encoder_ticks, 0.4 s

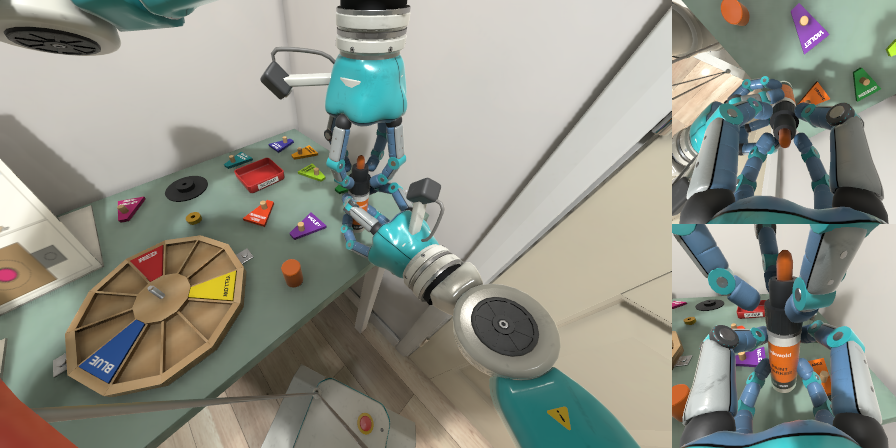R joints -4 -4 -37 92 -120 19 -112, 384 92 874, 60 79 -12, 52 -50 -69, 37, tips 0 -25 122, 25 0 122, 0 25 122, -26 0 122. L joints 56 31 -59 107 -115 100 150, 387 97 933, 0 -2 -100, 32 95 -2, 34, tips 0 24 123, 24 0 123, 0 -24 123, -24 0 123. Torso joints 517. Base. Head 23 49. Camera 148 30 1108, 61 26 -75, 39 -92 0
2000,2002,1632,3097,680,2265,769,37,0,-25,122,25,0,122,0,25,122,-26,0,122,2689,2400,1382,3268,745,3186,3754,34,0,24,123,24,0,123,0,-24,123,-24,0,123,517,0,0,2048,2309,2602

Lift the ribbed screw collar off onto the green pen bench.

2001,2002,1632,3097,680,2265,769,22,0,-5,112,-8,4,102,3,-8,101,5,4,104,2745,2434,1313,3272,792,3114,3199,35,0,24,123,24,0,123,0,-24,123,-24,0,123,517,0,0,2048,2308,2602
